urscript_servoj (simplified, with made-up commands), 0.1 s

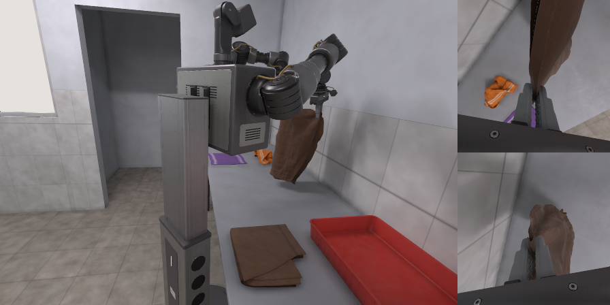R joints 118 -5 -123 55 -67 31 62, 683 -53 492, 25 2 -97, -97 -2 -25, 7. L joints 123 10 -125 70 -66 27 62, 677 174 505, 25 1 -97, -97 -3 -25, 7. Torso joints 919. Base. Camera -460 -658 638, 62 73 -30, 77 -64 4
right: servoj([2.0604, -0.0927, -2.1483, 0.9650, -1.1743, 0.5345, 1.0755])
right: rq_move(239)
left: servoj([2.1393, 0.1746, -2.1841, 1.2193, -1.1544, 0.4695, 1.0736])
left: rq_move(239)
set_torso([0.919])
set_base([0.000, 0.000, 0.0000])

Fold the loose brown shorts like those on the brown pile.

right: servoj([2.0428, -0.1074, -2.1502, 0.9517, -1.1233, 0.4224, 1.0976])
right: rq_move(246)
left: servoj([2.1227, 0.2041, -2.1769, 1.2321, -1.0935, 0.3546, 1.0845])
left: rq_move(244)
set_base([0.000, 0.000, -0.0002])
